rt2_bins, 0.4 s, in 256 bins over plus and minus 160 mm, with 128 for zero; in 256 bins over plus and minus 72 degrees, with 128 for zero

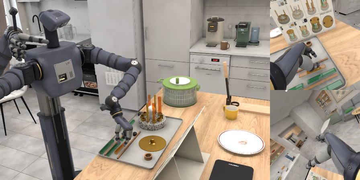R 517 -381 647, 95 29 -13, 30 -95 5, 96, tips 15 -12 123, 21 106 124, 4 106 125, -13 107 122, -28 104 102. L 572 -46 63, 7 -40 -91, -98 -18 1, 10, tips 15 -29 125, 16 -65 126, 7 -43 74, -10 -40 66, -21 -39 60. Camera 1409 -892 866, -60 70 -40, 77 63 -6

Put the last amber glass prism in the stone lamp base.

0 128 128 128 128 128 128 0 128 128 128 128 128 128 128 128 128 128 128 128 128 128 128 114 113 105 128 127 128 227 128 128 128 128 128 128 128 128 128 128 128 128 128 128 128
